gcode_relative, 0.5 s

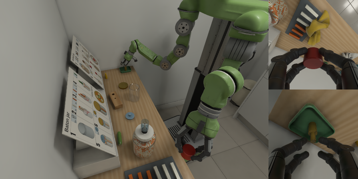R 406 -575 72, 34 -36 -87, 76 65 3, 23, tips 18 -20 147, 18 19 146, -18 18 146, -18 -18 146. L 540 445 318, 37 20 -91, -48 88 0, 23, tips 19 19 146, 18 -20 146, -18 -21 146, -18 21 146. Base. Camera 798 581 796, -30 -69 -66, -91 41 -1

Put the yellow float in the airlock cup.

T1 G91 G1 X53.6 Y22.4 Z41.5 A0.1 B0.9 C7.0 S23.9
T1 M100 (middle) 0.0 2.2 -0.2
T1 M100 (ring) 0.0 -1.2 -0.9
T2 G91 G1 X-0.3 Y0.0 Z0.2 A0.0 B0.0 C0.0 S7.4
